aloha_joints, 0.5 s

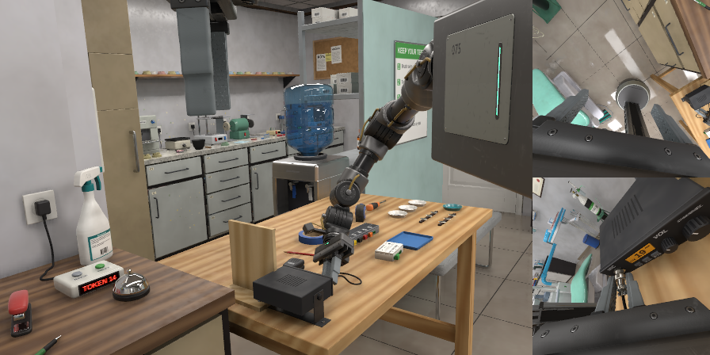R joints 10 70 -65 93 -15 34 66, 318 -349 64, 23 83 -51, 62 -53 -58, 18. L joints 143 32 -130 102 -74 41 150, 496 301 535, 0 0 -100, 0 -100 0, 110. Torso joints 888. Base. Camera 444 682 535, 2 -98 -19, -100 -1 -5
[2.498, 0.553, -2.268, 1.784, -1.297, 0.712, 2.623, 1.00, 0.174, 1.217, -1.128, 1.618, -0.258, 0.587, 1.144, 0.16, 0.888, 0.000, 0.000, 0.000]

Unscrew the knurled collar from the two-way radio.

[2.501, 0.555, -2.268, 1.786, -1.298, 0.712, 2.623, 1.00, -0.121, 1.238, -1.158, 1.929, 0.401, -0.021, 0.357, 0.00, 0.888, 0.000, 0.000, 0.001]
